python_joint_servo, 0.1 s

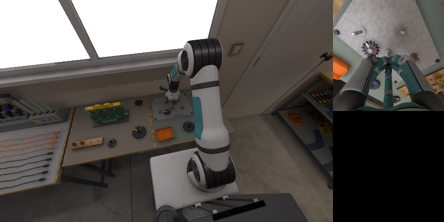R joints 0 41 104 0 36 94, 589 3 71, 0 0 -100, -7 -100 0, 11, tips 0 -12 146, 12 -4 146, 9 12 146, -8 11 147, -12 -4 146. Torso joints 772. Base. Head -12 56. Camera 13 172 854, 54 -12 -83, -21 -98 0
arm.servo_j([-0.004, 0.709, 1.810, 0.001, 0.620, 1.643])
arm.gripper.move(0.011)
arm.move_thumb(0.000, -0.012, 0.146)
arm.move_index(0.012, -0.004, 0.146)
arm.move_middle(0.009, 0.012, 0.146)
arm.move_ring(-0.008, 0.011, 0.147)
arm.move_little(-0.012, -0.004, 0.146)
torso.move(0.772)
base.move(0.000, 0.000, 0.000)
head.move(-0.208, 0.978)

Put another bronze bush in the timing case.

arm.servo_j([-0.004, 0.720, 1.808, 0.001, 0.612, 1.643])
arm.gripper.move(0.000)
arm.move_thumb(0.000, -0.001, 0.140)
arm.move_index(-0.006, 0.002, 0.135)
arm.move_middle(-0.003, -0.002, 0.136)
arm.move_ring(0.005, -0.004, 0.135)
arm.move_little(0.002, 0.001, 0.137)
head.move(-0.210, 0.978)
